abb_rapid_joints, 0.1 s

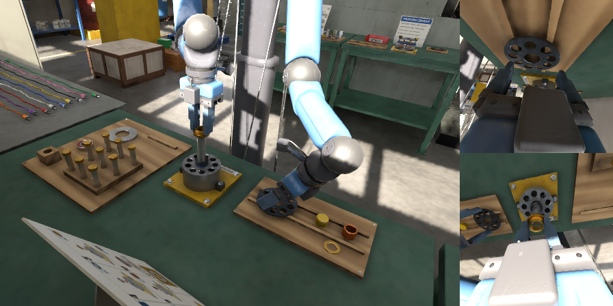R joints -45 31 80 0 -111 44, 458 157 177, 0 0 -100, 0 -100 0, 32. L joints 37 18 69 25 -112 48, 428 372 43, -9 -57 -82, 99 -16 0, 89. Torso joints 807. Base. Camera 956 550 516, -71 -43 -55, -55 83 5
T_ROB_R: MoveAbsJ [-44.6,31.3,79.8,0.1,-111.0,44.4], vmax, fine, tool0;
T_ROB_R: g_MoveTo 31.7;
T_ROB_L: MoveAbsJ [37.5,18.2,69.0,25.2,-112.1,47.9], vmax, fine, tool0;
T_ROB_L: g_MoveTo 89.0;
Set_torso [807.4];
Set_base [0.0,0.0,0.0];

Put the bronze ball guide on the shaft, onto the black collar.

T_ROB_R: MoveAbsJ [-44.5,31.2,78.5,0.5,-109.8,44.4], vmax, fine, tool0;
T_ROB_R: g_MoveTo 22.3;
